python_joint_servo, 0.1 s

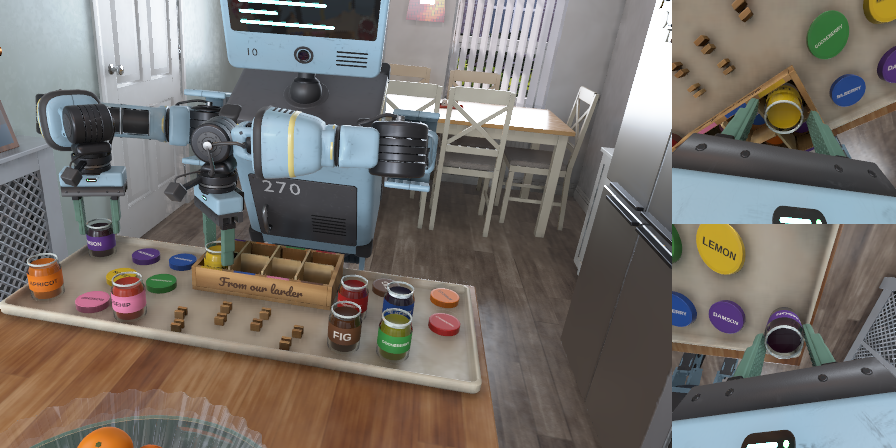R joints 128 74 -87 124 -82 98 -151, 403 -345 967, 0 0 -100, 39 -92 0, 51. L joints 133 1 -93 87 104 -88 41, 444 -79 975, 0 0 -100, -71 -70 0, 68. Torso joints 377. Base. Camera 1264 258 1409, -91 -14 -39, -18 98 7
right.servo_j([2.238, 1.286, -1.526, 2.170, -1.423, 1.710, -2.642])
right.gripper.move(0.051)
left.servo_j([2.329, 0.011, -1.627, 1.524, 1.819, -1.532, 0.712])
left.gripper.move(0.068)
torso.move(0.377)
base.move(0.000, 0.000, 0.000)

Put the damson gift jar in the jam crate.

right.servo_j([2.257, 1.271, -1.506, 2.165, -1.396, 1.737, -2.632])
right.gripper.move(0.040)
left.servo_j([2.349, 0.011, -1.604, 1.513, 1.837, -1.558, 0.707])
